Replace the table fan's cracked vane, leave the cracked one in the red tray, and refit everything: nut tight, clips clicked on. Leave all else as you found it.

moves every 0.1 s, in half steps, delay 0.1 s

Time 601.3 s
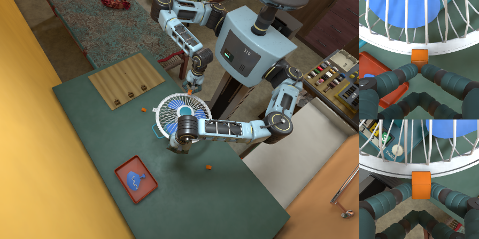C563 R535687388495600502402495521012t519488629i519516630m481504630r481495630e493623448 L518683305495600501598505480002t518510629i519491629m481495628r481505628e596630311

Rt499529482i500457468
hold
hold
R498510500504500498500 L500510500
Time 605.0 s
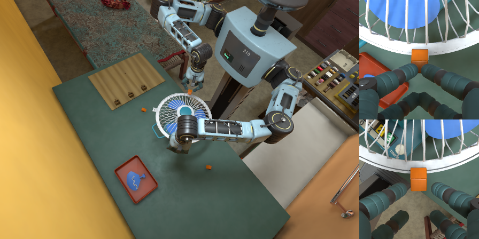C563 R535681388499600500402499520026t518479631i519521631m481520631r481480631e492622451 L518683305496600501598504480002t518510629i519491629m481495628r481505628e596629311

Rt500505500i500494500m500495500r500505500
hold
Rt500505500i500494500m500495500
Rt500501500i500498500m500499500r500501500
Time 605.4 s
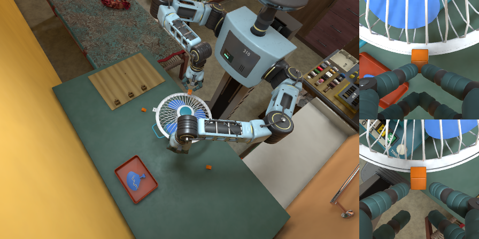C563 R535681388500600500402500520019t518483631i519517631m481517631r481483631e492622451 L518683305496600501598504480002t518510629i519491629m481495628r481505628e596629311

Rt500508497i500488495m500489496r500511496
Rt500502500i500498500m500498500r500503500
Rt500507498i500489496m500490497r500510497
Rt500498501i500503501m500503501r500497501
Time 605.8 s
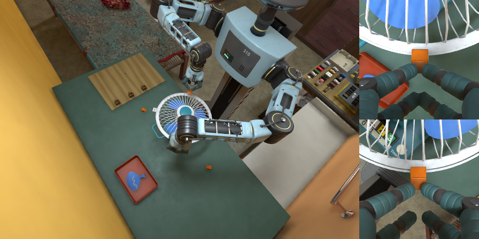C563 R535681388500600500402500520006t518488630i519510630m481511630r481489630e492622451 L518683305496600501598504480002t518510629i519491629m481495628r481505628e596629311

Rr500497502
Ri500506502m500504502
Rm500502501r500498501
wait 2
R502504500 L500502500
R502508500
